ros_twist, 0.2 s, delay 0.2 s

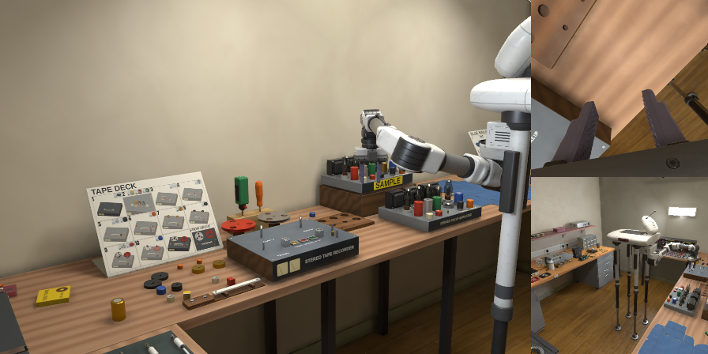R 634 166 227, 0 -1 -100, -61 -79 1, 47. Base. Camera -560 1444 610, 81 -55 -21, -57 -82 -3

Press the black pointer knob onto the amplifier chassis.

twist: {linear: {x: -0.030, y: 0.234, z: -0.027}, angular: {x: 0.01, y: 0.01, z: -0.14}}
gripper: {position: 0.039}
cmd_vel: {linear: {x: 0.000, y: 0.000}, angular: {z: 0.00}}
